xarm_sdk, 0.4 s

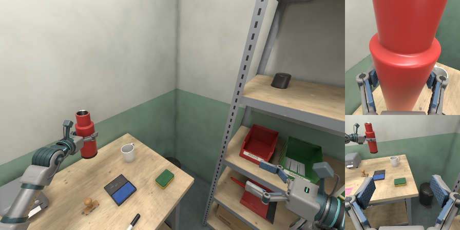R 232 -377 1273, 96 26 -14, 26 -97 -5, 96. L 798 60 1193, 83 -49 -26, -54 -83 -15, 71. Base. Camera 116 -45 1629, 75 -41 -52, -48 -88 0
right.set_servo_cartesian([231.7, -377.2, 1273.3, -161.9, -81.4, -3.1])
right.set_gripper_position(850)
left.set_servo_cartesian([797.7, 59.9, 1193.2, -150.4, -72.6, -61.6])
left.set_gripper_position(632)
base.move(0.0, 0.0, 0.0)

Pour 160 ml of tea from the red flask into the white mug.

right.set_servo_cartesian([230.6, -377.6, 1273.6, -162.2, -81.4, -2.7])
left.set_servo_cartesian([828.4, 24.0, 1148.1, -128.7, -59.8, -84.1])
left.set_gripper_position(545)
base.move(0.0, -0.1, 0.0)
